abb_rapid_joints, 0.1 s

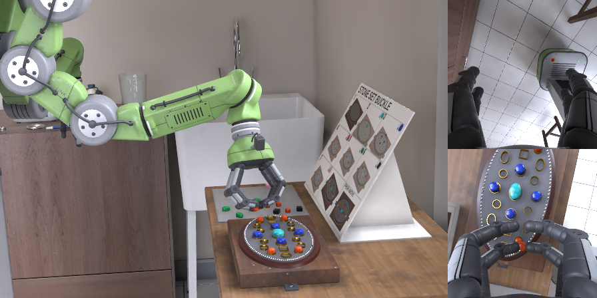R joints 26 -29 65 69 114 121 -61, 376 -453 74, -9 -41 -91, -98 20 0, 6, tips 18 -11 131, 18 11 131, -18 12 131, -18 -12 130. L joints 49 -36 63 87 62 -150 102, 277 427 87, 0 0 -100, 0 -100 0, 126, tips 18 74 147, 18 -74 147, -18 -74 147, -18 74 147. Torso joints 774. Base. Camera -367 -1688 541, 46 86 -23, 87 -48 -4
T_ROB_R: MoveAbsJ [25.8,-28.7,65.0,68.7,114.3,121.3,-60.8], vmax, fine, tool0;
T_ROB_R: g_MoveTo 6.4;
T_ROB_R: Set_thumb [18.4,-11.1,130.8];
T_ROB_R: Set_index [18.4,11.4,130.7];
T_ROB_R: Set_middle [-18.4,12.1,130.6];
T_ROB_R: Set_ring [-18.4,-12.2,130.5];
T_ROB_L: MoveAbsJ [49.3,-36.2,62.5,87.2,61.7,-149.9,102.4], vmax, fine, tool0;
T_ROB_L: g_MoveTo 126.1;
T_ROB_L: Set_thumb [18.4,74.0,146.6];
T_ROB_L: Set_index [18.4,-74.1,146.5];
T_ROB_L: Set_middle [-18.4,-74.1,146.5];
T_ROB_L: Set_ring [-18.4,74.1,146.5];
Set_torso [774.0];
Set_base [0.0,0.0,0.0];

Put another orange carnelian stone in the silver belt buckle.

T_ROB_R: MoveAbsJ [34.0,-26.5,63.7,68.0,117.1,117.3,-64.1], vmax, fine, tool0;
T_ROB_R: g_MoveTo 6.3;
T_ROB_R: Set_thumb [18.4,-10.8,130.9];
T_ROB_R: Set_index [18.4,11.6,130.9];
T_ROB_R: Set_middle [-18.4,6.1,127.8];
T_ROB_R: Set_ring [-18.4,-6.2,128.5];
T_ROB_L: MoveAbsJ [49.3,-36.3,62.5,87.2,61.6,-149.9,102.4], vmax, fine, tool0;
